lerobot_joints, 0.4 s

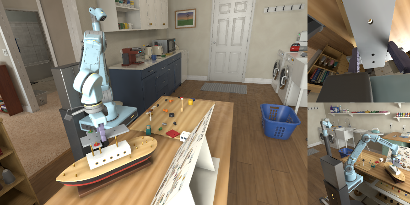R joints 42 28 -13 92 -12 71 -132, 388 -409 1044, 1 0 -100, 82 -58 1, 57. Torso joints 506. Base. Camera 840 -836 1390, -40 83 -39, 91 41 -6
{"j1.pos": 42.2, "j2.pos": 27.8, "j3.pos": -13.4, "j4.pos": 91.8, "j5.pos": -11.9, "j6.pos": 71.2, "j7.pos": -132.4, "grip.pos": 79, "t1.pos": 505.9, "forward.pos": 0.0, "left.pos": 0.0, "turn_left.pos": 0.0}

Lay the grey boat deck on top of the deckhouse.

{"j1.pos": 42.1, "j2.pos": 28.4, "j3.pos": -13.4, "j4.pos": 92.5, "j5.pos": -11.4, "j6.pos": 70.0, "j7.pos": -131.7, "grip.pos": 66, "t1.pos": 506.0, "forward.pos": 0.0, "left.pos": -0.1, "turn_left.pos": 0.0}
